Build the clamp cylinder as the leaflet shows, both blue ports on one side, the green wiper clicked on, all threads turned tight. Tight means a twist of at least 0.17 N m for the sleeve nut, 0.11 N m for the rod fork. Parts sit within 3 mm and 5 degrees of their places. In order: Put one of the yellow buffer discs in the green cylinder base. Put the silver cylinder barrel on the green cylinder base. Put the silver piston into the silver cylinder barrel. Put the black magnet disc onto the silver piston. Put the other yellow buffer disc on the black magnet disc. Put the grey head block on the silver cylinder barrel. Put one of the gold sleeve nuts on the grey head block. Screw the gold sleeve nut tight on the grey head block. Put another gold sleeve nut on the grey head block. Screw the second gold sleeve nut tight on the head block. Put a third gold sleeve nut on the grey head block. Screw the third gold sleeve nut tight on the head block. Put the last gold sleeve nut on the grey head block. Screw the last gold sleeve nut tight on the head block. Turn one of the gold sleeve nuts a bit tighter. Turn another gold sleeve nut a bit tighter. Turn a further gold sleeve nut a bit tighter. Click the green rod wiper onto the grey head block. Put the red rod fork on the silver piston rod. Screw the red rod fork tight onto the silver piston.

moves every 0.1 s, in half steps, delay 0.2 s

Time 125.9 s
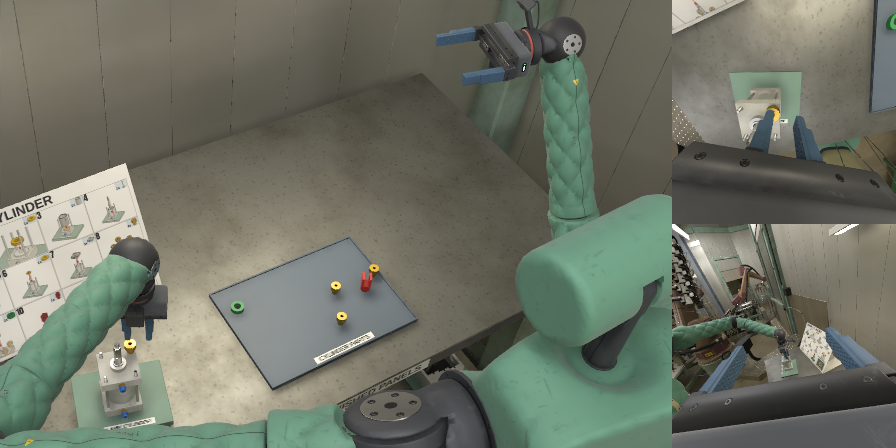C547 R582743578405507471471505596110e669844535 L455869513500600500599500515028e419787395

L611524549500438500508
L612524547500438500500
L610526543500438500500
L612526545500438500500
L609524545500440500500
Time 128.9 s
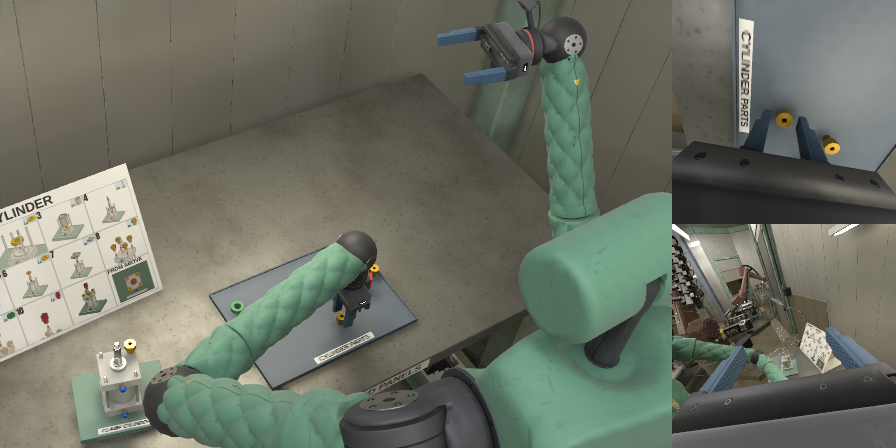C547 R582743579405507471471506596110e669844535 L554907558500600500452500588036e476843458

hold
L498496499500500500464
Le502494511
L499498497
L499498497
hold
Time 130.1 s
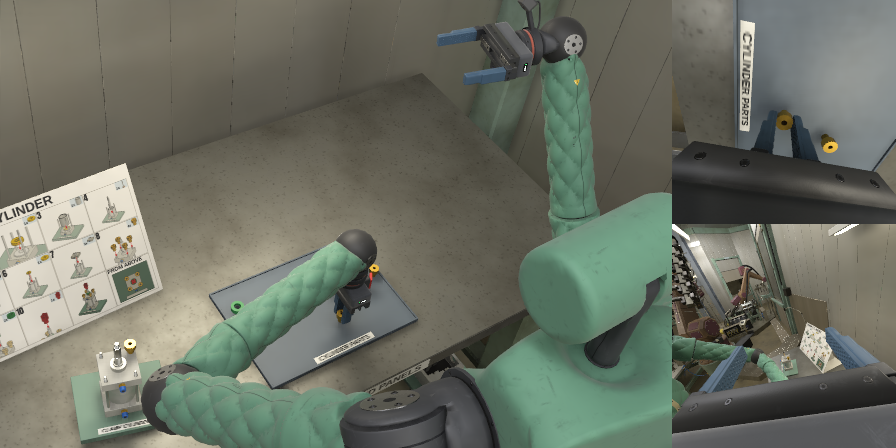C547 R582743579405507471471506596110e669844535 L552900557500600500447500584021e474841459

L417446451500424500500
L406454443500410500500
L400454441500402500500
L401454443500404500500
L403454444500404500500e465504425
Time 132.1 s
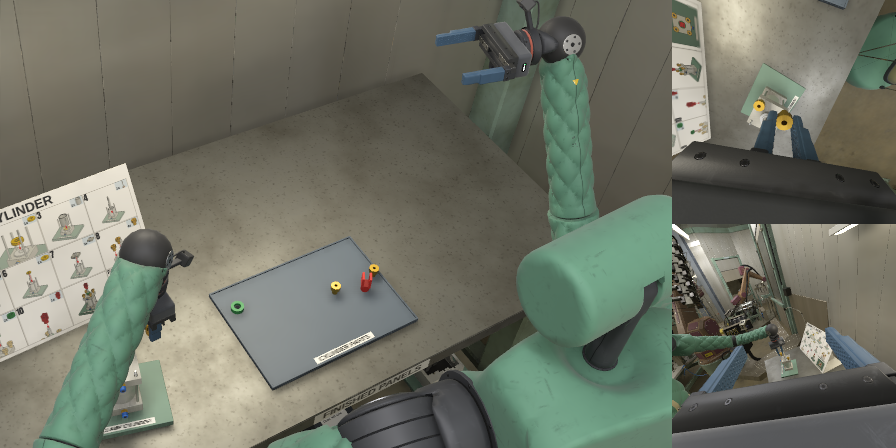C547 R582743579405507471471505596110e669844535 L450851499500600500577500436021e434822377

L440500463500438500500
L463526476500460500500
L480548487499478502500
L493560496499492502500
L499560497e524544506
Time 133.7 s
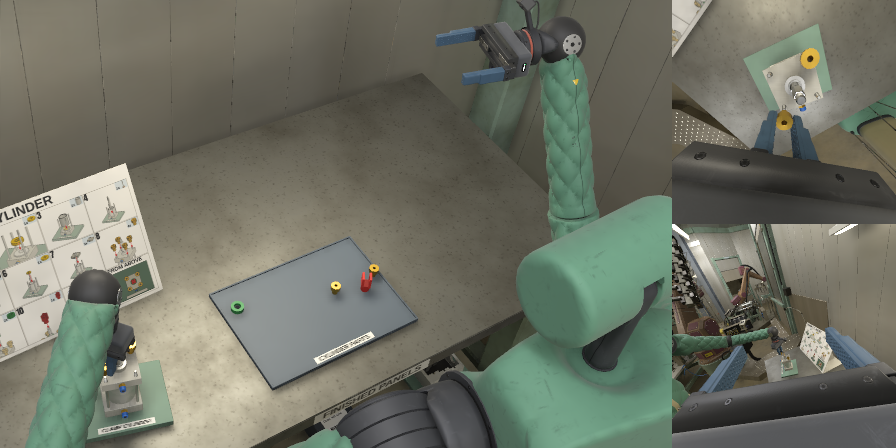C547 R582743579405507471471506596110e669844535 L437871492500600500595500468021e438825365

L501504498
hold
L504500498
hold
L504498498
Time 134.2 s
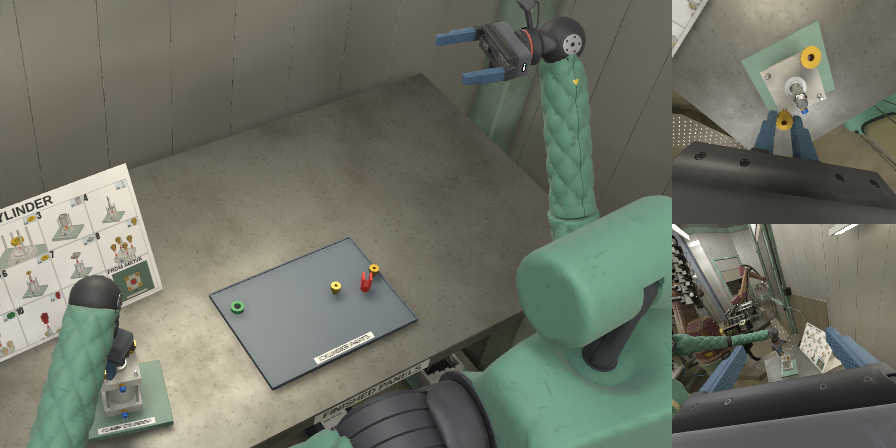C547 R582743579405507471471506596110e669844535 L437873492500600500594500466021e438826365

L503498499
L503500499
L501500498
L501500498
hold
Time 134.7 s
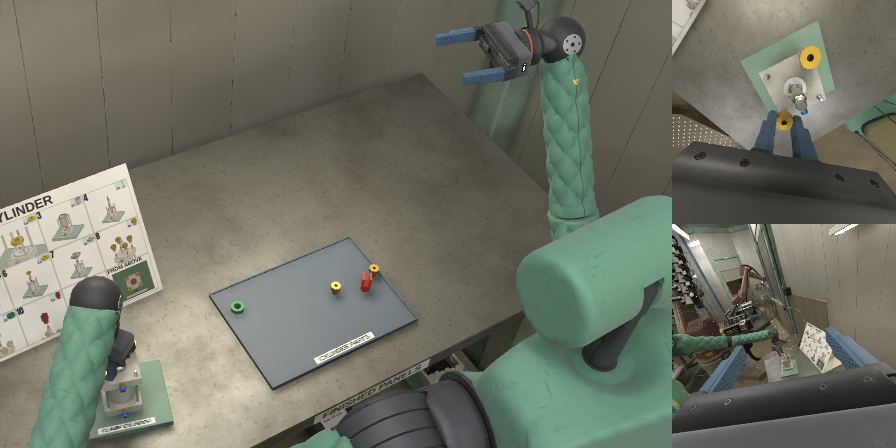C547 R582743579405507471471506596110e669844535 L437874492500600500594500466021e438826365

hold
L504496498
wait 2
L501500498
L501504498
L503506499
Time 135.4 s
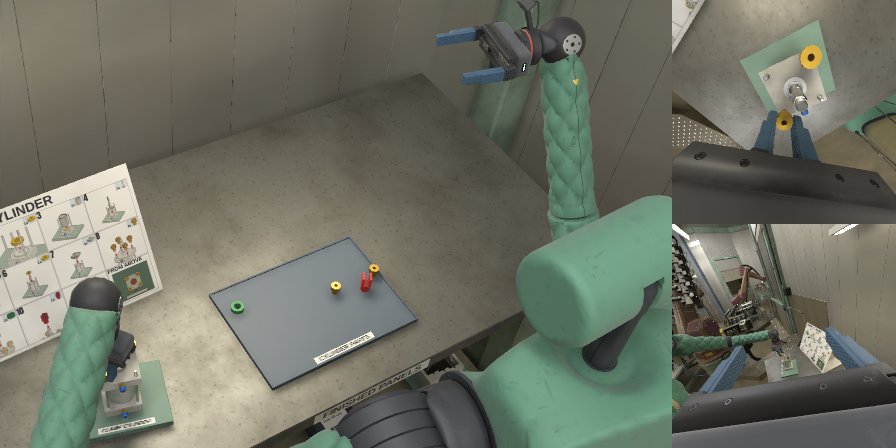C547 R582743579405507471471505596110e669844535 L437875492500600500594500466021e438826365

L503504499500510500500
L503502499500550500500
L503502499500594500500
L501502498500612500500
L503502499500614500500
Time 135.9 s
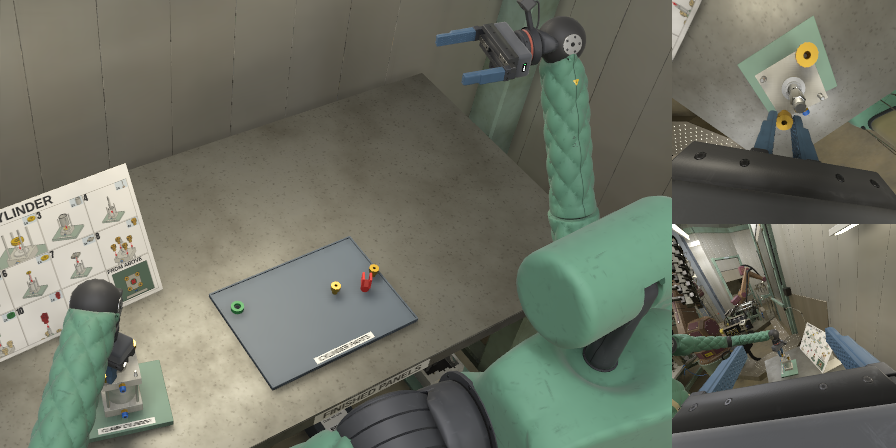C547 R582743578405507471471505596110e669844535 L437876492500600500583500444021e436822365

L503500499499612502500
L503500499500614500500
L503500499500614500500
L503500499500614500500
L503500499500616500500
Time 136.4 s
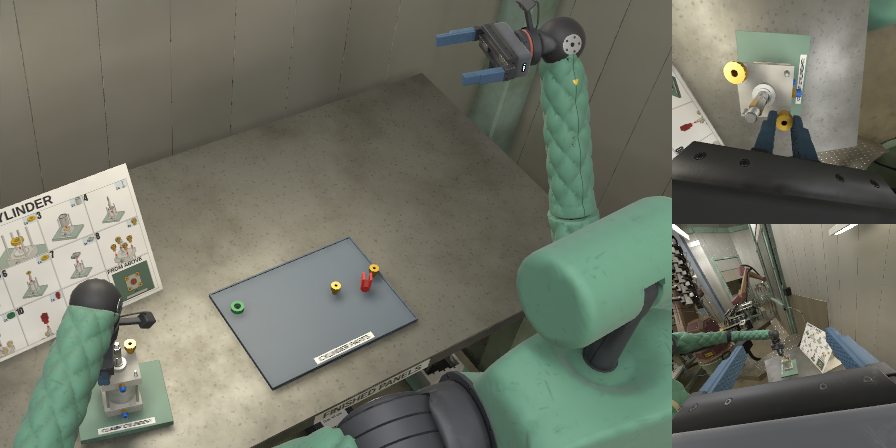C547 R582743579405507471471506596110e669844535 L437876492500600500492500400021e430811366

L503500499500614500500
L504500498500614500500
L504500498500614500500
L504500498500616500500
L504500498500616500500
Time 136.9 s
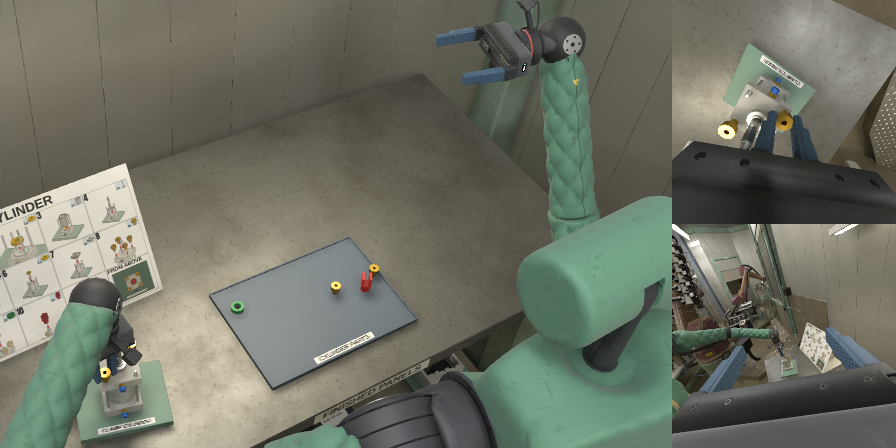C547 R582743579405507471471506596110e669844535 L437876493501600500410500457021e427804367

L504500498500616500500
L504500498500614500500
L504500498502616501500
L504500498502614501500
L504500498500614500500
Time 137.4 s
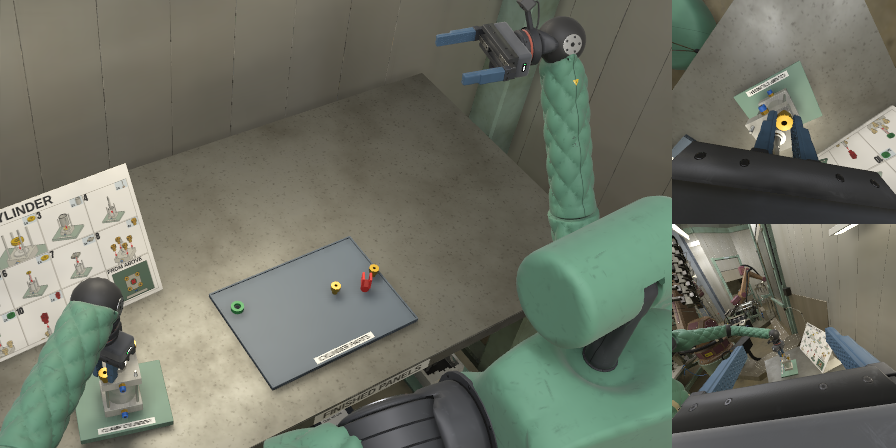C547 R582743579405507471471505596110e669844535 L438876492500600500418500558021e425799368

L502500497500614500500
L502500497500614500500
L502500497500614500500
L502500497500614500500
L502500497500614500500
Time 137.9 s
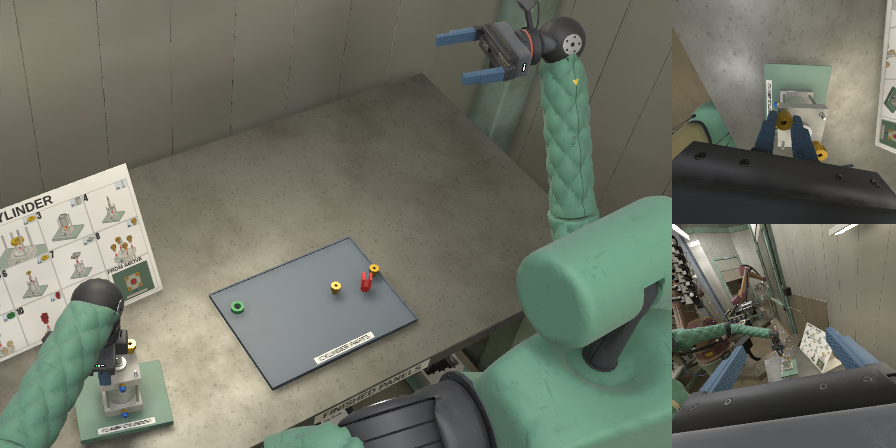C547 R582743579405507471471505596110e669844535 L438876492500600500520500598021e423795369

L502500497502616501500
L502500497502614501500
L502500497500610500510
L502500497500578500508
L502500497500532500500
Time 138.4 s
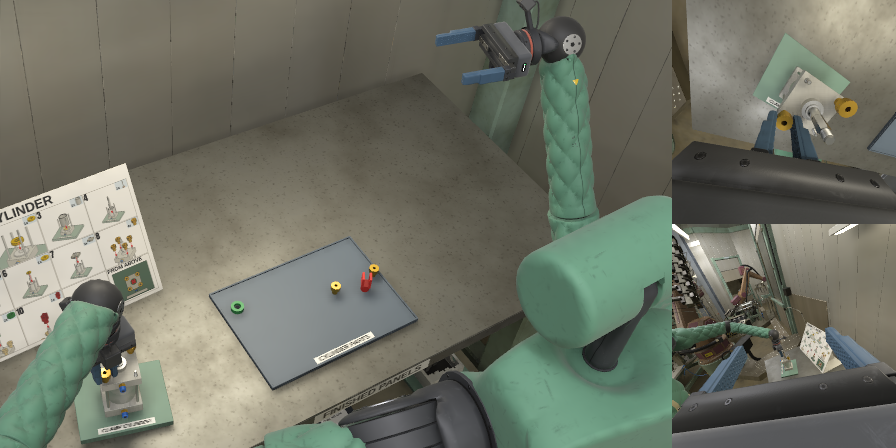C547 R582743579405507471471505596110e669844535 L438876492500600500591500541021e422792369

hold
L503496499
L503496499
hold
hold
hold
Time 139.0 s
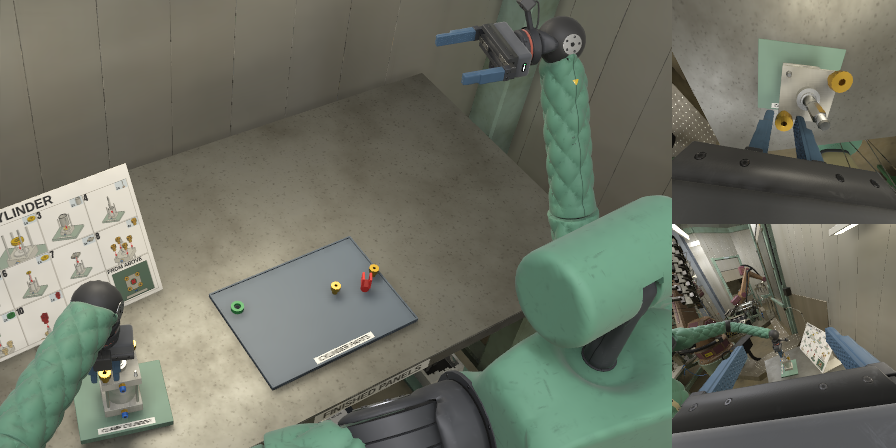C547 R582743579405507471471505596110e669844535 L438877492500600500598500518029e422792369

hold
L503496499500454500500
L503496499500408500500
L501496498500390500500
L503496499500386500500
L503496499500386500500e504518512
L503498499499388502500
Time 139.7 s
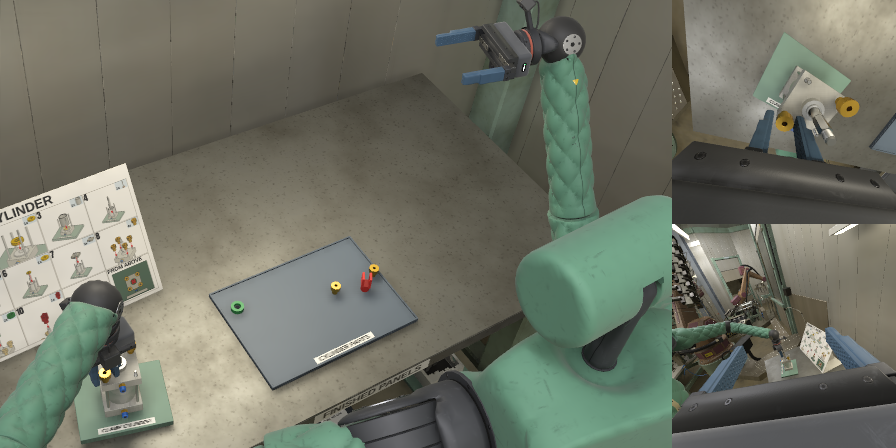C547 R582743579405507471471506596110e669844535 L437876492500600500559500581029e423794369

L502496501499386502500
L503498499500390500500
L503496499500388500500
L502496497500388500500
L501496498500388500500
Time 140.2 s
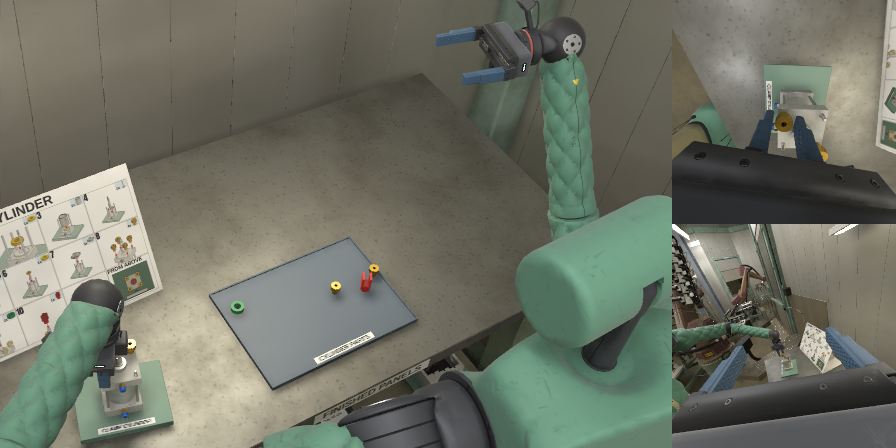C547 R582743579405507471471506596110e669844535 L437877492500600500469500595029e424797368

L501496498500386500500
L503496499500386500500
L504496498500390500500
L504496498500386500500
L503496499500386500500
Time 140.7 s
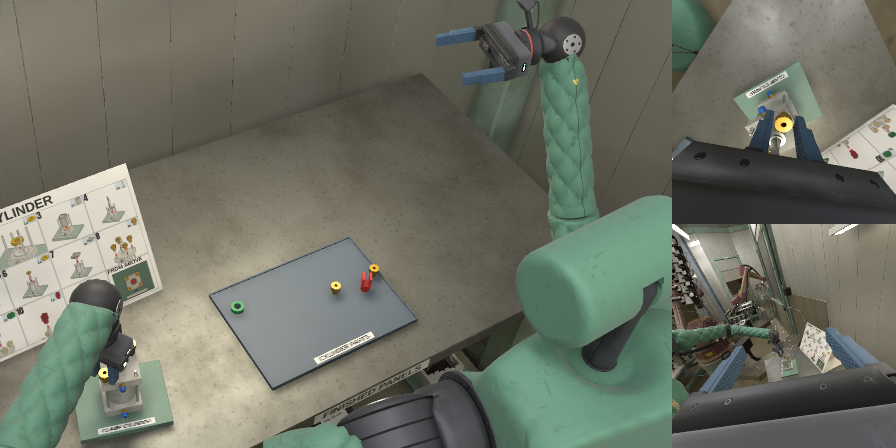C547 R582743579405507471471505596110e669844535 L437876492500600500402500521029e425801367

L503498499500388500500
L501496498499388502500
L501496498500386500500
L503496499500386500500
L504498498500386500500
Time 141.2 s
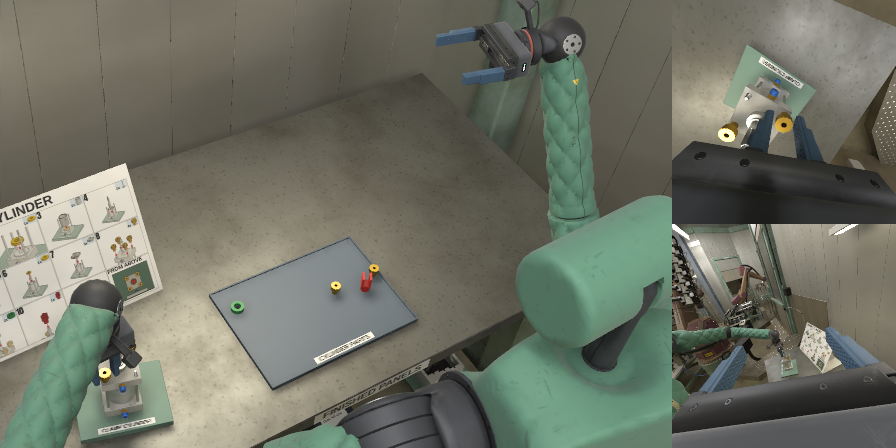C547 R582743579405507471471506596110e669844535 L437876492500600500433500426029e428807366

L503498499500388500500
L501496498500388500500
L503496499500386500500e521544511
L501496498499386502500
L502496497499386502500
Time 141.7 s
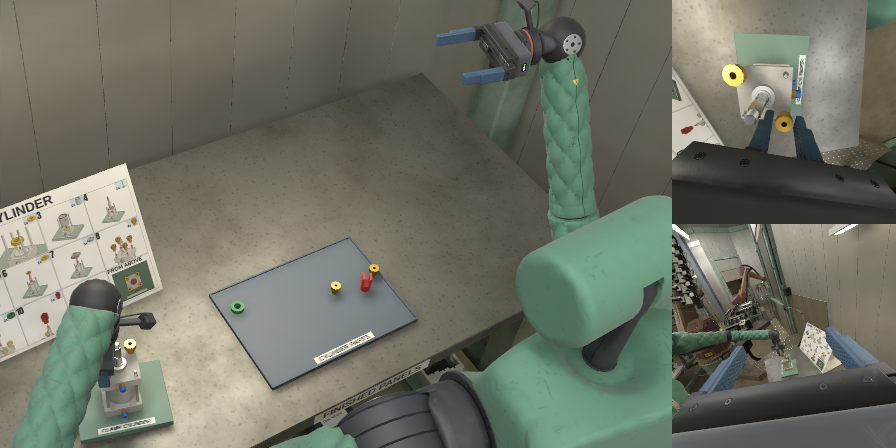C547 R582743579405507471471506596110e669844535 L438876492501600500532500405029e432816365

L504498498500388500471
L503498499500422500500
hold
L502496497499494502500
hold
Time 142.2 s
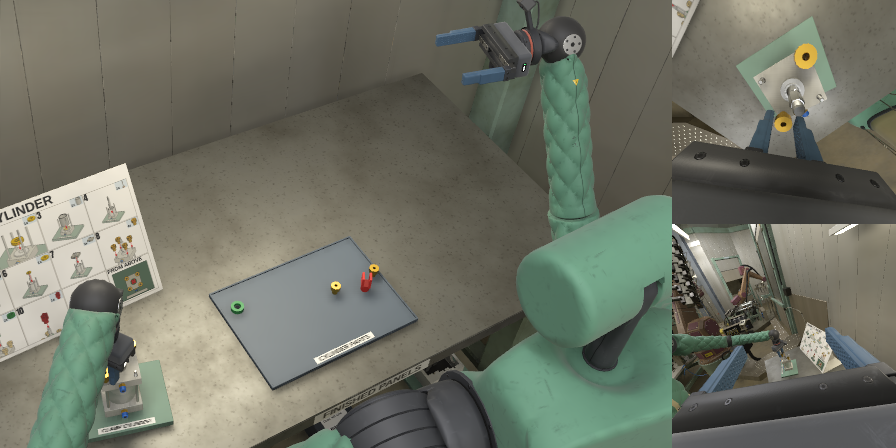C547 R582743579405507471471506596110e669844535 L437876492501600500594499465021e438826365

hold
L504496498500550500500
L504496498500598500500
L504496498500618500500
L502496497500618500500
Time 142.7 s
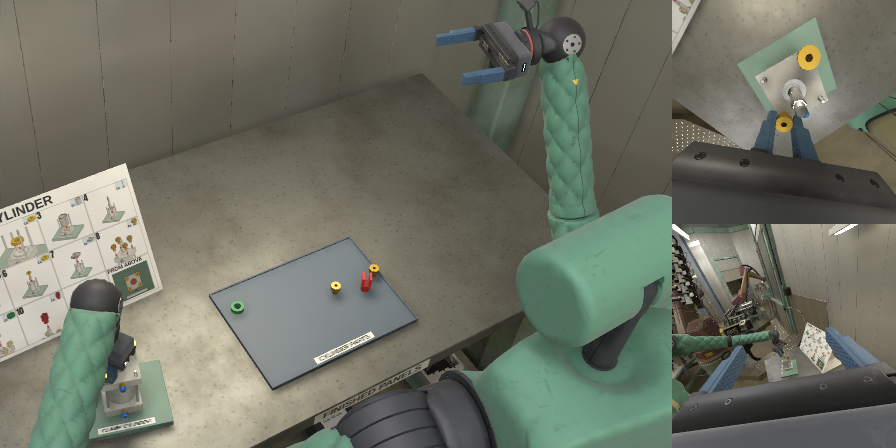C547 R582743579405507471471505596110e669844535 L437876492500600500583500444021e436822365

L502496497500612500500
L502496497500614500500
L502496497500616500500
L504496498502616501500
L503496499502616501500
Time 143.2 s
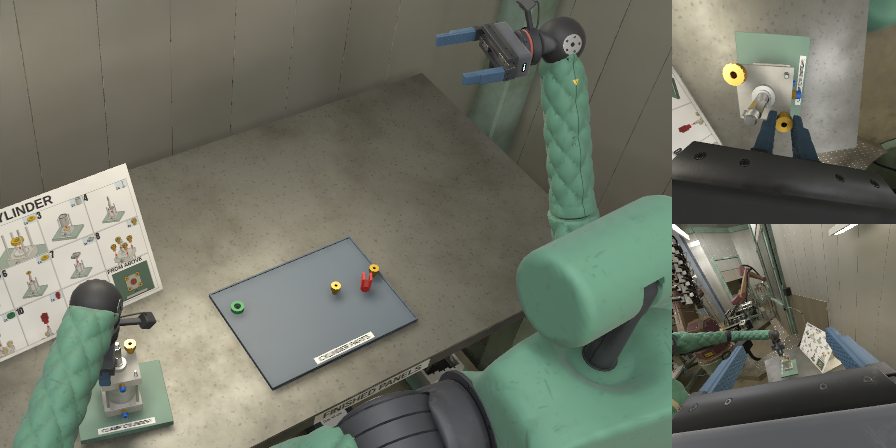C547 R582743579405507471471506596110e669844535 L438876492501600500492500400021e430811366

L503496499500616500500
L504496498500616500500
L504496498500612500500
L504496498500612500500
L503496499500612500500
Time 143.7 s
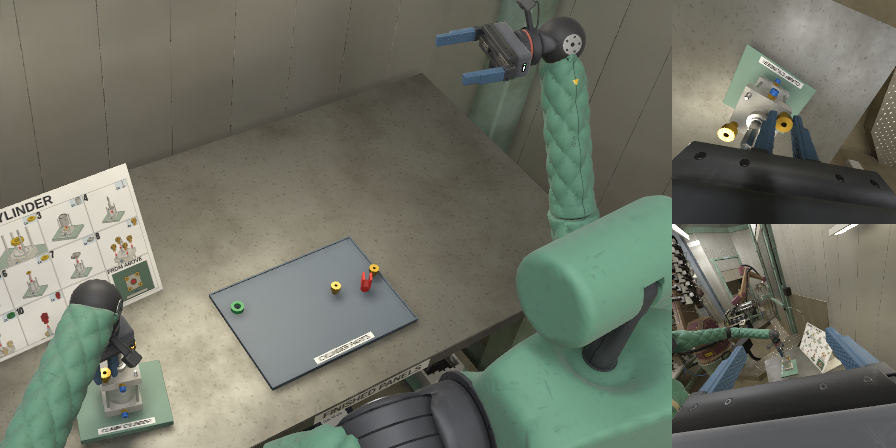C547 R582743579405507471471506596110e669844535 L437876492500600500409500459021e427804367

L503496499500612500500
L504496498502616501500
L504496498500612500500
L504496498500612500500
L504496498500614500500
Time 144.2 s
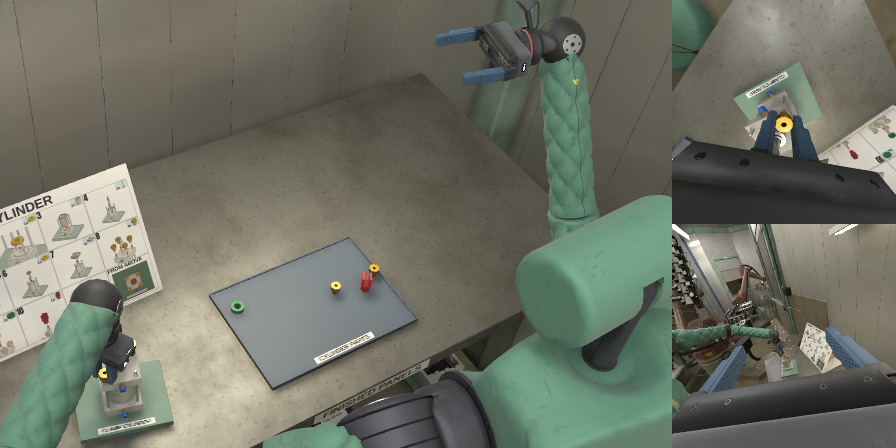C547 R582743579405507471471506596110e669844535 L437877492500600500419500558021e425799368

L504496498500612500500
L504496498500612500500
L504496498500612500500
L504496498500614500500
L504496498500614500500
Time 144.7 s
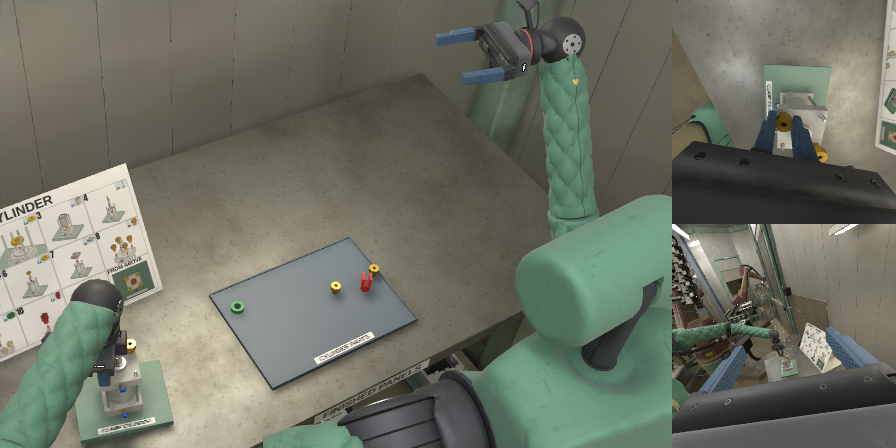C547 R582743579405507471471506596110e669844535 L437877492500600500510500599021e423795369

L504496498500612500500
L504496498500612500500
L504496498500610500510
L504496498500576500507
L504496498500532500500
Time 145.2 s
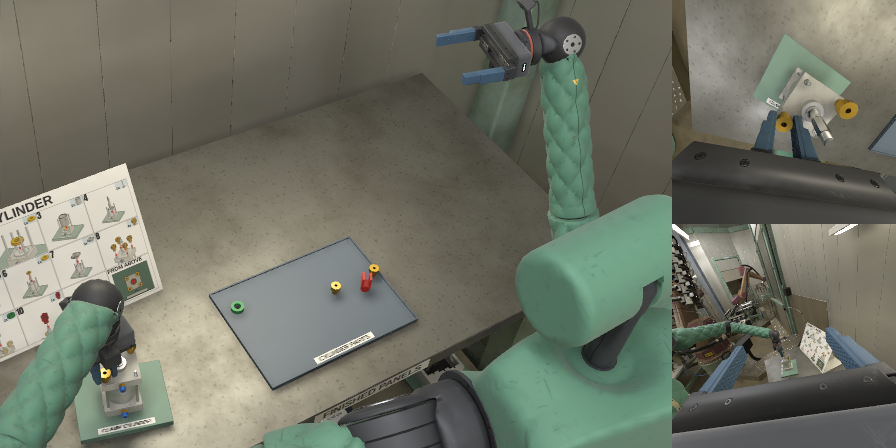C547 R582743579405507471471506596110e669844535 L437877492500600500595500532022e422792369

hold
hold
hold
L501496498
hold
hold
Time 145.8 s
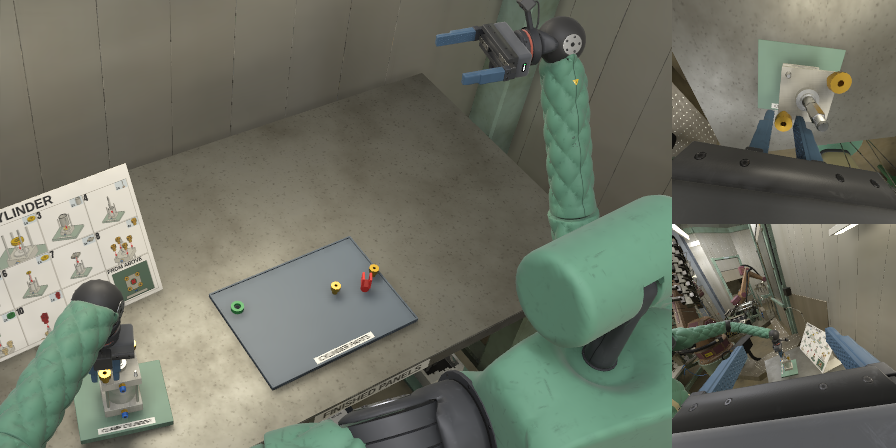C547 R582743579405507471471506596110e669844535 L438877492500600500598500518028e422792370

L503496499500454500500
L503496499500406500500
L501496498500390500500
L502498497500388500500
L503496499500388500500
L503496499500388500500e504518512
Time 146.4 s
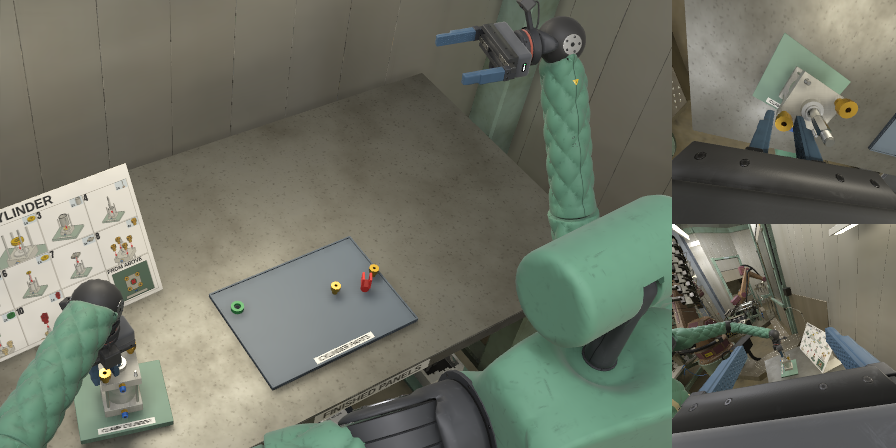C547 R582743579405507471471506596110e669844535 L437876492500600500567500574028e423794369

L503496499500386500500
L503496499499388502500
L504498498499386502500
L502496497500386500500
L501496498500386500500
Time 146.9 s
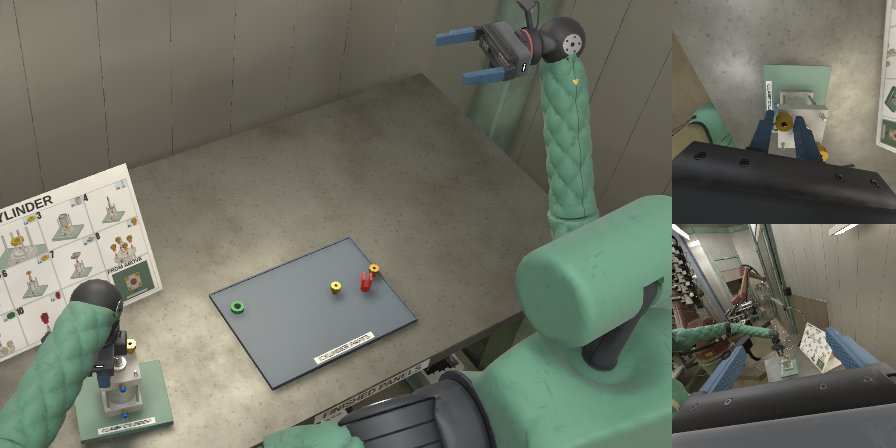C547 R582743579405507471471506596110e669844535 L438876492500600500460500592028e424797369

L501496498500386500500
L503498499500386500500
L503498499500388500500
L503496499500386500500
L501496498500386500500
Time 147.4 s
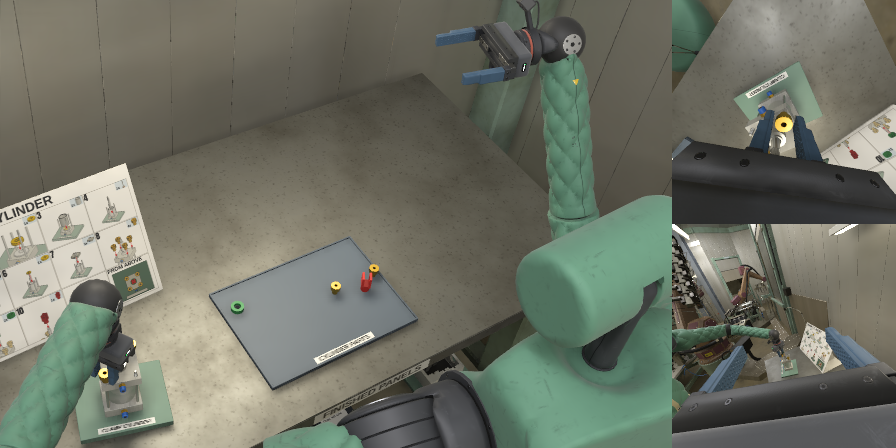C547 R582743579405507471471505596110e669844535 L437876492500600500402500521028e425801367

L502496497500386500500
L504496498499386502500
L504498498499386502500
L503498499500388500500
L501496498500388500500
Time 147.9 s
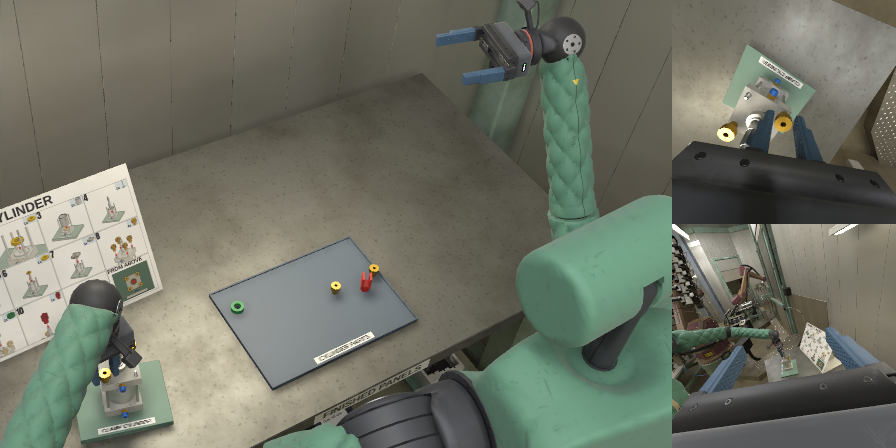C547 R582743579405507471471505596110e669844535 L438876492500600500434500425028e428807366

L503496499500388500500
L501496498500386500500
L503496499500386500500e519542508
L503496499499386502500
L503496499499384502500
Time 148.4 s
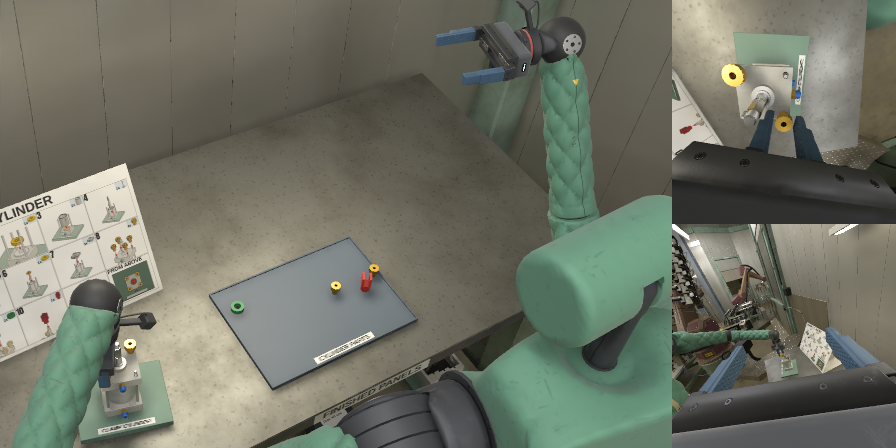C547 R582743579405507471471506596110e669844535 L438876492501600500531500405028e432815365

L504498498500386500472
L501498498502422501500
L502498497501470503500
hold
L504496498500500500500
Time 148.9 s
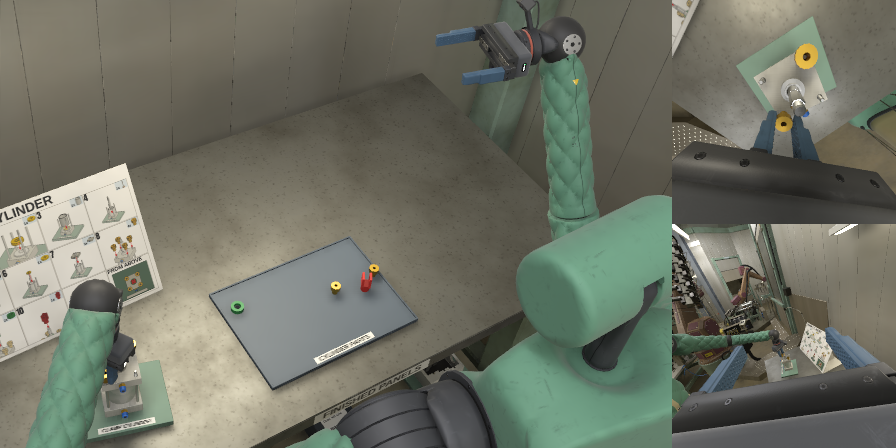C547 R582743579405507471471506596110e669844535 L437876492500600500594500465021e437825365

hold
hold
L504496498500550500500
L504496498500598500500
L504496498500616500500
L504496498499616502500
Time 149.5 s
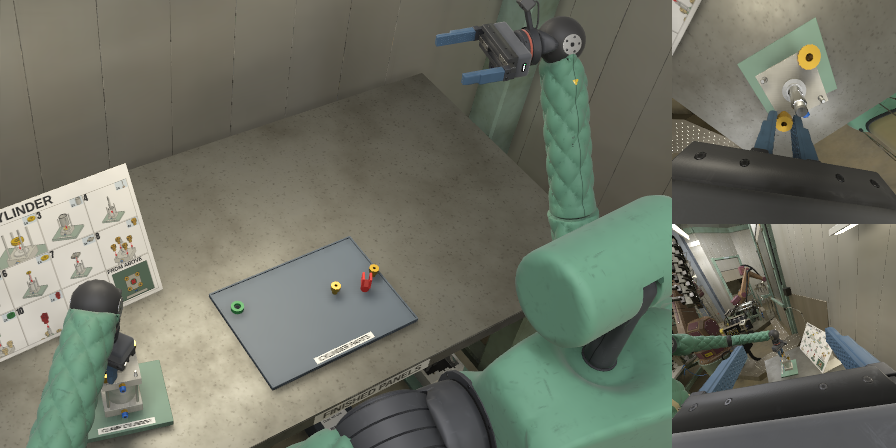C547 R582743579405507471471505596110e669844535 L437876492500600500583500444021e435821365

L504496498499618502500
L504496498500616500500
L504496498500614500500
L504496498500616500500
L504496498500614500500
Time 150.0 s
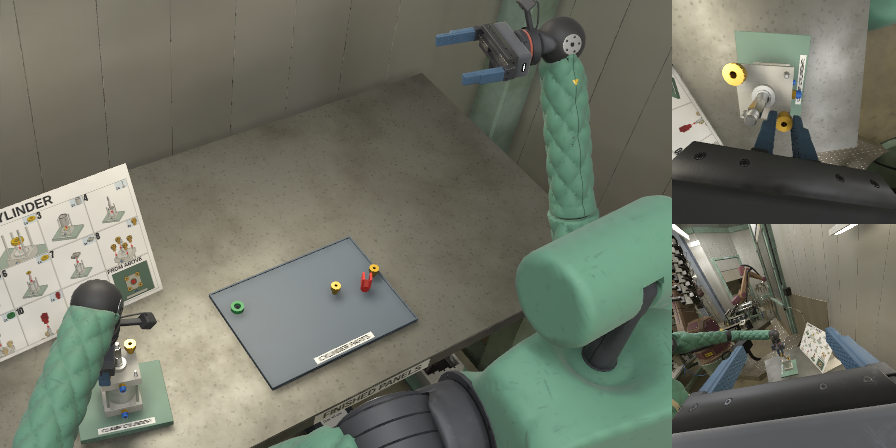C547 R582743579405507471471506596110e669844535 L437876492500600500491500400021e429810366

L504496498500612500500
L504496498500612500500
L504496498500612500500
L504496498500614500500
L504496498500614500500
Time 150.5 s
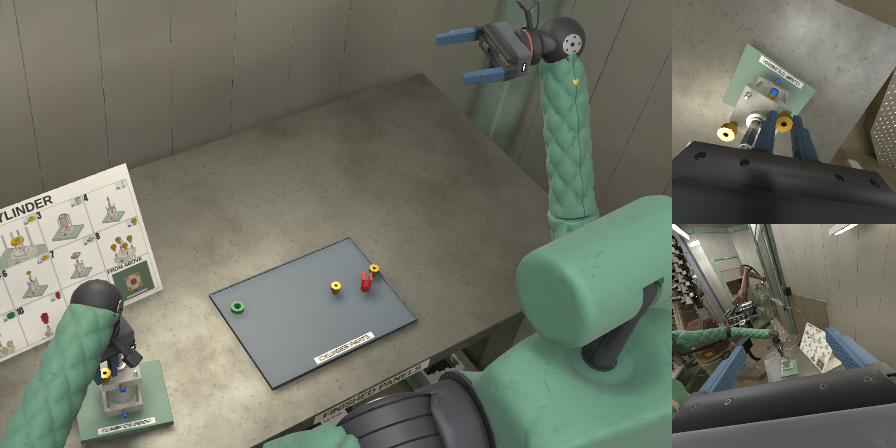C547 R582743579405507471471506596110e669844535 L437877492500600500409500458021e426803367

L504496498500612500500
L504496498500612500500
L504496498500612500500
L504496498500612500500
L504496498500612500500
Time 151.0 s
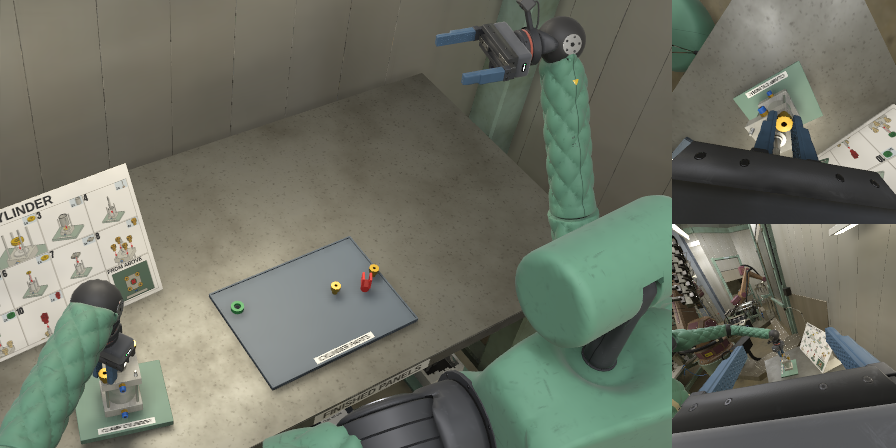C547 R582743579405507471471506596110e669844535 L437877492500600500419500559021e424798368

L504496498500614500500
L504496498500612500500
L504496498500612500500
L504496498500612500500
L504496498500616500500
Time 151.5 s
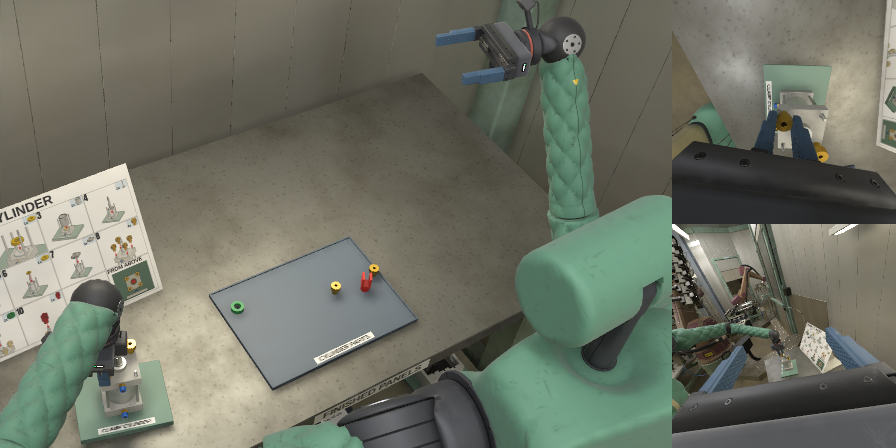C547 R582743579405507471471505596110e669844535 L437877492500600500510500599021e423795369

L504496498500616500500
L504496498500614500500
L504496498500608500510
L504496498500576500508
L504496498500534500500
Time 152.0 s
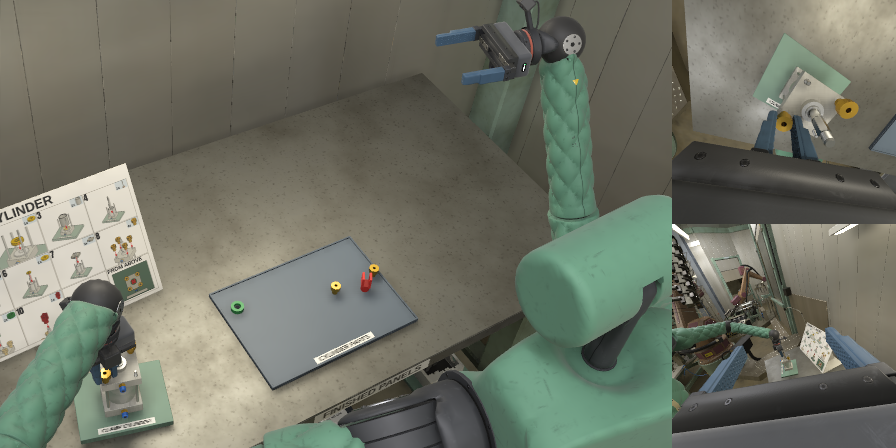C547 R582743579405507471471506596110e669844535 L437877492500600500591500541021e422792370

hold
hold
hold
hold
L501496498500452500500
L501496498500406500500
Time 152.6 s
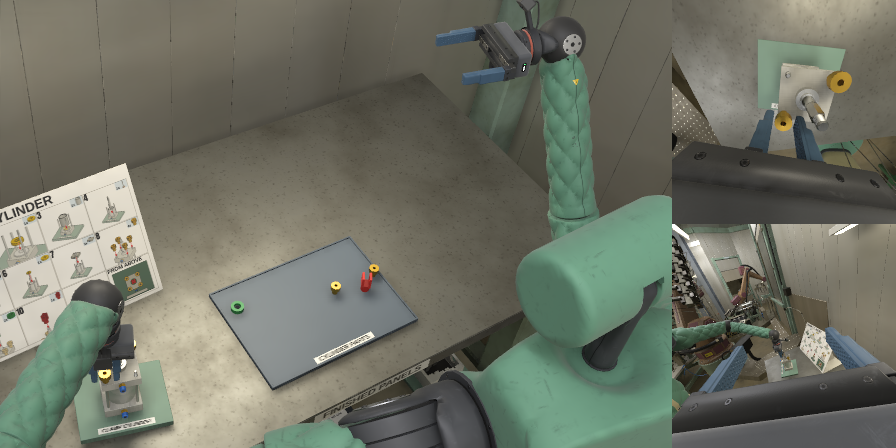C547 R582743579405507471471506596110e669844535 L438877492500600500598500517029e422792370

L503496499500390500500
L503498499500388500500
L503496499500386500500e505520510
L504498498499390502500
L503496499499390502500
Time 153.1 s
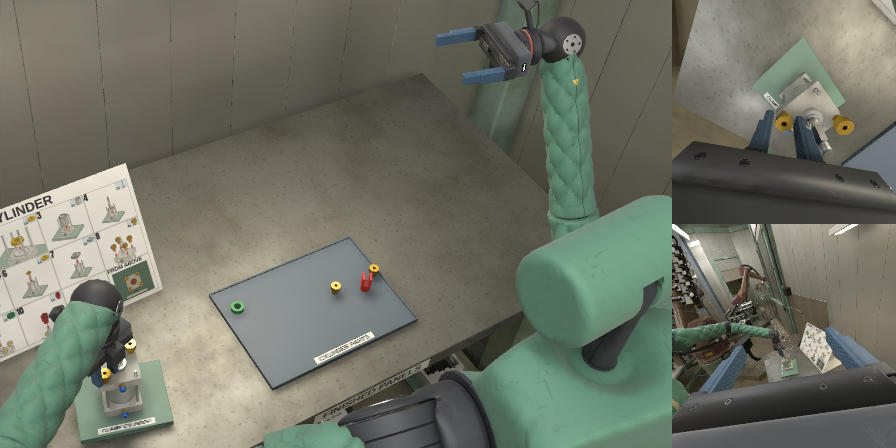C547 R582743579405507471471506596110e669844535 L438877492501600500541500591029e423794369

L503496499500386500500
L501496498500386500500
L502498497500386500500
L501496498500386500500
L501496498499386502500
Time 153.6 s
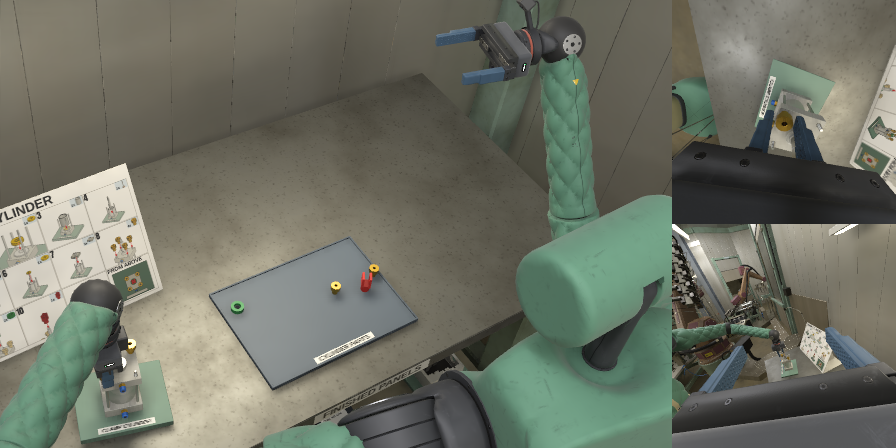C547 R582743579405507471471506596110e669844535 L438877492501600500434500575029e424798368

L503496499499386502500
L504498498500386500500
L503496499500388500500e507524507
L501496498500386500500
L503496499500388500500
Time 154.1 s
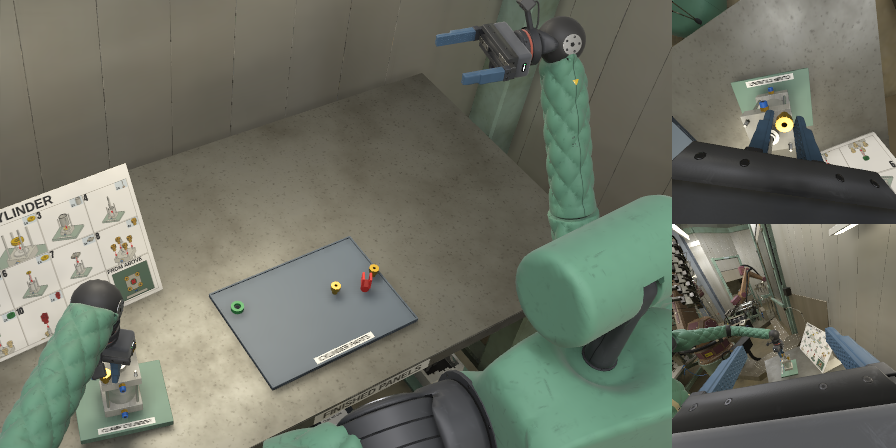C547 R582743579405507471471506596110e669844535 L438876492500600500402500479029e426802367

L504498498500388500500
L502498497500388500500
L501496498500386500500
L503496499499388502500
L503496499499388502500
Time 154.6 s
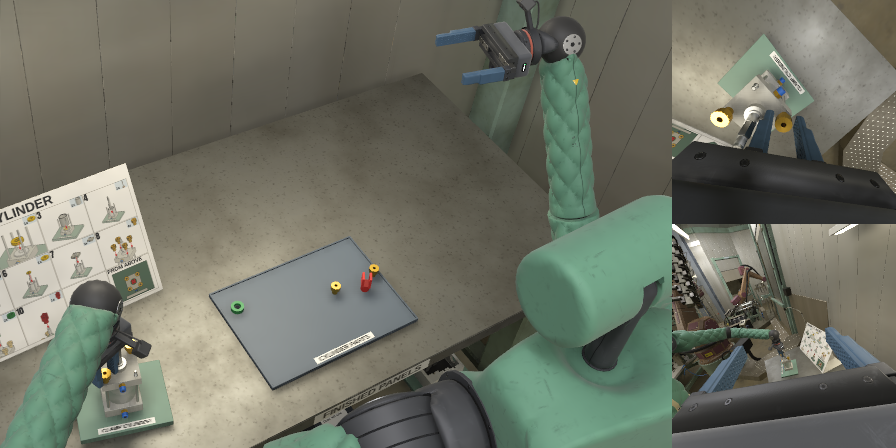C547 R582743579405507471471505596110e669844535 L437877492501600500460500408029e428807366

L503498499500386500500
L501496498500388500500
L504498498500386500500
L501496498501384503500
L503496499499386502471e527552510
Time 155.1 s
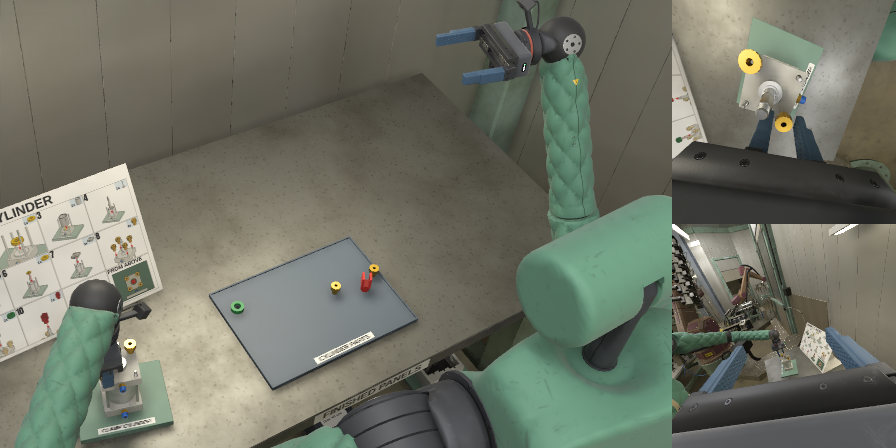C547 R582743579405507471471506596110e669844535 L437877492501600500559500420029e433817365

L503496499500420500500
L502498497500468500500
L502498497
hold
hold
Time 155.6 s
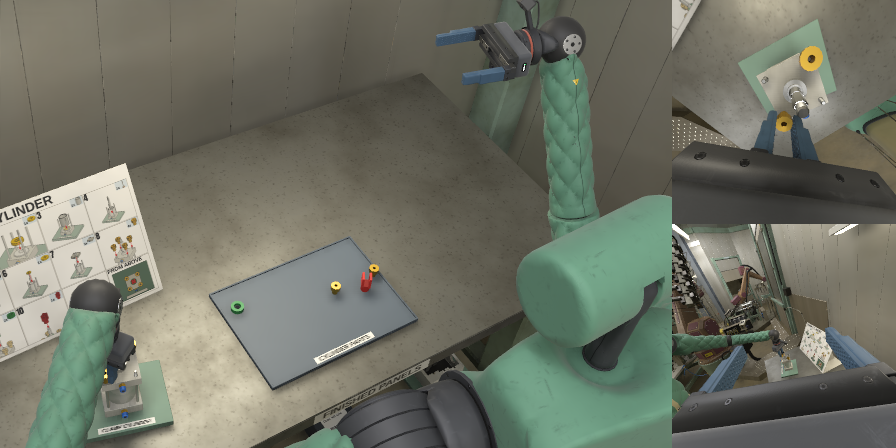C547 R582743579405507471471506596110e669844535 L437876492500600500594500465021e437824365

L504498498500550500500
L504498498500600500500
L502498497500618500500
L502498497499616502500
L502498497499616502500
L502498497500618500500
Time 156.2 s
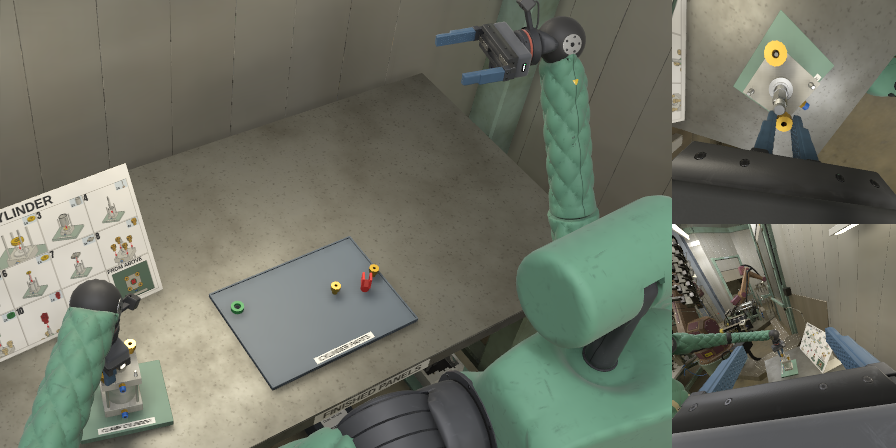C547 R582743579405507471471505596110e669844535 L438876492500600500543500410021e432815366

L502498497500614500500
L502498497500616500500
L501498498500612500500
L503498499500612500500
L503498499500616500500
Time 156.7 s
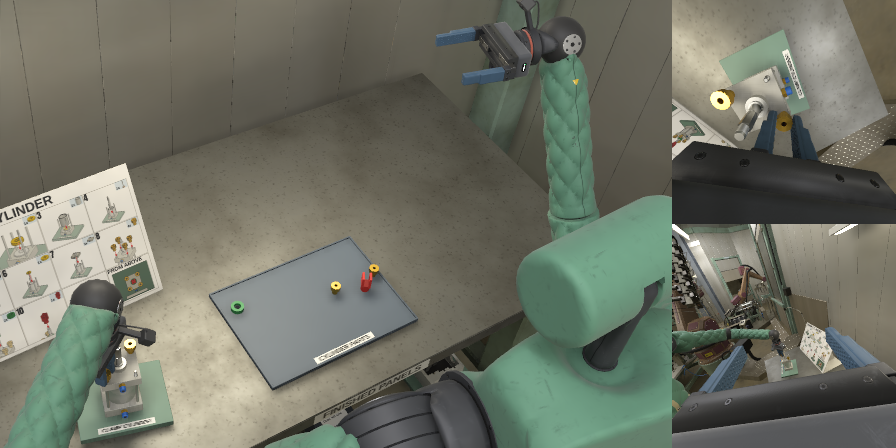C547 R582743579405507471471506596110e669844535 L438877492500600500442500418021e428807366

L503498499500612500500
L503498499500612500500
L503498499500614500500
L504498498500612500500
L504498498500614500500
